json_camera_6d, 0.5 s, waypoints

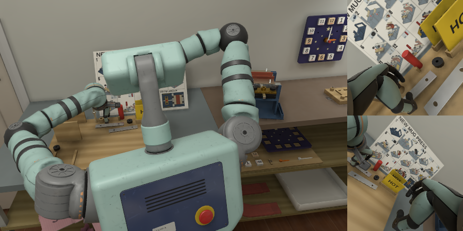R -95 -44 1019, 3 84 54, 5 -54 84, 22, tips 13 15 90, 14 63 91, 5 37 62. L -284 18 1183, 3 84 54, 12 54 -83, 17, tips 14 -19 90, 14 -60 91, 5 -37 62. Base. Camera 688, -3 -84 -54
{"right": {"position": [-0.095, -0.044, 1.019], "rotation": [-0.998, -0.003, 0.061, 0.053, -0.545, 0.837], "gripper": 0.022, "thumb": [0.013, 0.015, 0.090], "index": [0.014, 0.063, 0.091], "middle": [0.005, 0.037, 0.062]}, "left": {"position": [-0.284, 0.018, 1.183], "rotation": [0.992, -0.091, 0.084, 0.120, 0.538, -0.835], "gripper": 0.017, "thumb": [0.014, -0.019, 0.090], "index": [0.014, -0.060, 0.091], "middle": [0.005, -0.037, 0.062]}, "base": [0.000, 0.000, 0.000]}

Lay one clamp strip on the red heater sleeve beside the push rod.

{"right": {"position": [-0.095, -0.044, 1.019], "rotation": [-0.998, -0.003, 0.061, 0.053, -0.545, 0.837], "gripper": 0.022, "thumb": [0.014, 0.015, 0.090], "index": [0.014, 0.063, 0.091], "middle": [0.005, 0.037, 0.062]}, "left": {"position": [-0.282, 0.046, 1.201], "rotation": [0.992, -0.092, 0.085, 0.121, 0.537, -0.835], "gripper": 0.017, "thumb": [0.014, -0.020, 0.090], "index": [0.014, -0.060, 0.091], "middle": [0.005, -0.036, 0.063]}, "base": [0.000, 0.000, 0.000]}
